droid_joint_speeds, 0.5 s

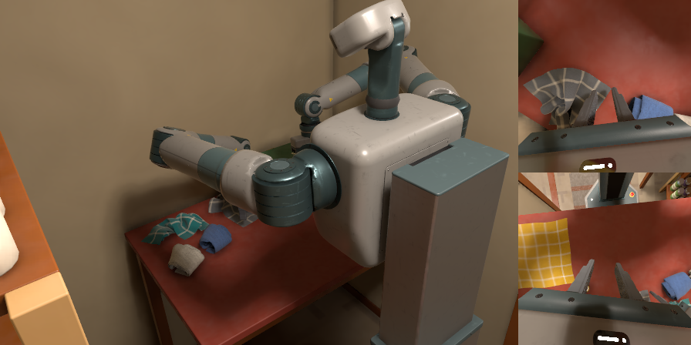R joints 93 41 -104 123 -85 77 -84, 450 -161 191, -17 5 -98, 27 96 0, 50. L joints 85 10 -115 78 -90 64 -61, 638 12 52, 0 0 -100, -76 65 0, 35. Torso joints 794. Base. Camera -520 660 980, 73 -46 -50, -56 -82 -7

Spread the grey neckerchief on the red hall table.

[0.00, 0.00, 0.00, 0.00, 0.00, 0.00, 0.00, 0.61, -0.08, -0.03, -0.02, -0.08, -0.04, -0.05, -0.03, 0.73, 0.000, 0.000, 0.000, 0.000]
